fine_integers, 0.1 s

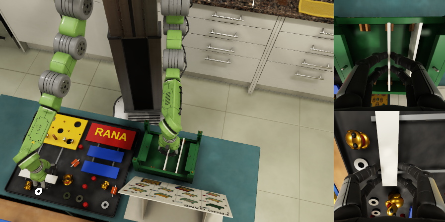R 608 -394 21, 0 -1 -100, -97 26 0, 38, tips 19 -27 146, 18 27 147, -18 27 146, -18 -27 146. L 501 160 55, -1 -2 -100, 28 96 -3, 0, tips 19 7 146, 18 -9 146, -18 -8 147, -18 8 146. Base. Camera 1058 139 1363, -51 1 -86, 3 100 0
60774,-39404,2092,19128,-24839,67,3757,1855,-2677,14598,1842,2680,14653,-1842,2671,14621,-1842,-2696,14612,50051,16001,5483,-4442,-30992,389,10,1855,693,14597,1842,-918,14592,-1842,-804,14669,-1842,795,14641,0,0,0

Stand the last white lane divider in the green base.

60772,-39417,2086,19127,-24839,63,1925,1855,-1979,14557,1842,1842,14562,-1842,1786,14619,-1842,-1857,14520,50060,15961,5077,-4422,-31002,415,128,1855,755,14583,1842,-1022,14595,-1842,-910,14674,-1842,905,14644,1,-1,-1
